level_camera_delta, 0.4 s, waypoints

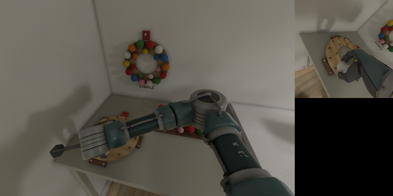R -181 476 296, 0 100 0, -29 0 96, 36, tips 15 22 124, 24 73 125, 6 73 125, -10 43 56, -22 42 51. Base. Head -7 36. Camera 557, 0 58 81, 100 0 0

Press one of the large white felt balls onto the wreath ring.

R497530505500500500485t501511498i499494499m500495499r500500500l501499501 B500500500
